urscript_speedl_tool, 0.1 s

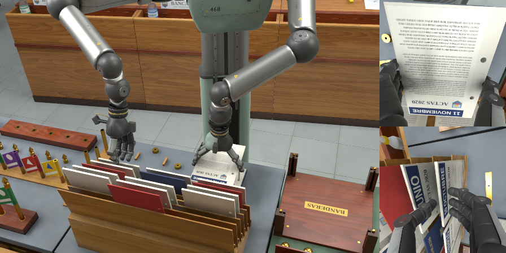R -285 934 1030, -10 95 -29, 32 31 90, 22, tips 0 -21 145, 23 19 146, 0 19 147, -23 19 146. L 37 1047 1100, -3 100 4, 94 5 -33, 126, tips 0 82 141, 23 -83 141, 0 -82 142, -23 -82 142. Base. Camera 1165, -4 62 78, 100 6 0

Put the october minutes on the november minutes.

speedl(in_tool([0.000, 0.004, 0.006, 0.00, 0.00, 0.00]), a=5) # right
rq_move(210) # right
set_thumb([0.000, 0.000, 0.000]) # right
set_index([0.000, 0.000, 0.000]) # right
set_middle([0.000, 0.000, 0.000]) # right
set_ring([0.000, 0.000, 0.000]) # right
speedl(in_tool([-0.003, 0.009, 0.010, -0.01, -0.06, 0.09]), a=5) # left
rq_move(0) # left
set_thumb([0.000, 0.020, 0.000]) # left
set_index([0.000, 0.013, 0.009]) # left
set_middle([0.000, 0.000, 0.000]) # left
set_ring([0.000, 0.000, 0.000]) # left
set_base([0.000, 0.000, 0.00])
